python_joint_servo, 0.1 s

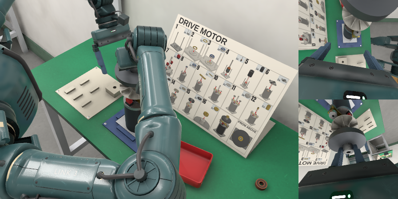R joints 111 44 -93 112 -63 57 -13, 420 -31 1072, 10 61 -78, -99 17 0, 32. L joints 111 49 -107 114 -64 56 -27, 419 89 986, 4 -51 -86, -100 -9 1, 104. Torso joints 345. Base. Camera 186 -603 1587, 30 62 -73, 90 -43 0
right.servo_j([1.929, 0.766, -1.618, 1.960, -1.107, 1.004, -0.234])
right.gripper.move(0.032)
left.servo_j([1.945, 0.855, -1.876, 1.995, -1.109, 0.971, -0.477])
left.gripper.move(0.104)
torso.move(0.345)
base.move(0.000, 0.000, 0.000)

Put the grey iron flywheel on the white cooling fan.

right.servo_j([1.921, 0.774, -1.620, 1.970, -1.115, 0.993, -0.235])
right.gripper.move(0.000)
left.servo_j([1.945, 0.856, -1.876, 1.998, -1.111, 0.970, -0.475])
